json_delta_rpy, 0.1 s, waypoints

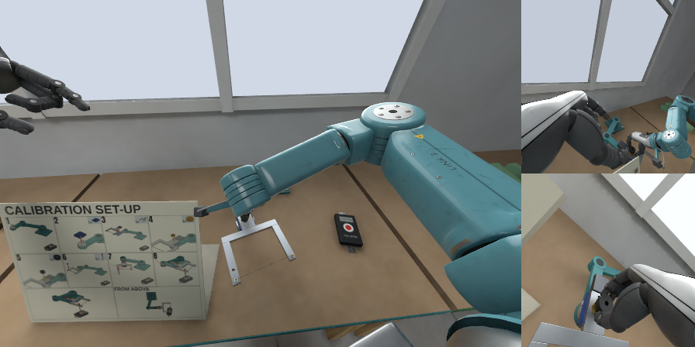R 462 -92 146, 1 0 -100, 95 -30 0, 25, tips 14 26 124, 24 67 125, 6 67 125. L 499 172 452, -41 -71 -58, -87 50 0, 43, tips 15 -7 124, 15 -87 126, 6 -43 74. Base. Head -20 40. Camera 157 -29 548, 72 -26 -64, -34 -94 0

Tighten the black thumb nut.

{"right": {"position": {"x": 0.9, "y": -0.1, "z": -0.2}, "rotation": {"roll": -0.2, "pitch": 0.1, "yaw": -0.1}, "grip": 0.27, "thumb": {"thumb_x": -0.2, "thumb_y": -1.1, "thumb_z": 0.2}, "index": {"index_x": -0.1, "index_y": 1.2, "index_z": 0.0}, "middle": {"middle_x": 0.1, "middle_y": 0.8, "middle_z": 0.0}}, "left": {"position": {"x": 0.5, "y": -0.3, "z": -0.3}, "rotation": {"roll": 0.0, "pitch": 0.1, "yaw": -0.1}, "grip": 0.44, "thumb": {"thumb_x": -0.3, "thumb_y": 0.3, "thumb_z": 0.0}, "index": {"index_x": 0.3, "index_y": 0.2, "index_z": -0.1}, "middle": {"middle_x": 0.0, "middle_y": -0.2, "middle_z": -0.7}}, "base": {"forward": -0.1, "left": 0.2, "turn_left": 0.0}, "head": {"pan": 0.7, "tilt": -0.1}}
